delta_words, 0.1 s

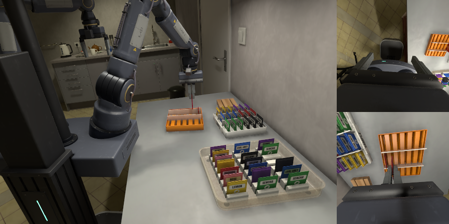R 79 357 947, 0 100 0, -100 0 9, 5. L -368 119 1043, 0 100 0, 99 0 -14, 110. Base. Camera 500, -4 41 91, 99 11 0

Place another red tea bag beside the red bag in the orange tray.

R left 1 down 16 near 1 open 1 L right 0 tipaway 0 B500500500
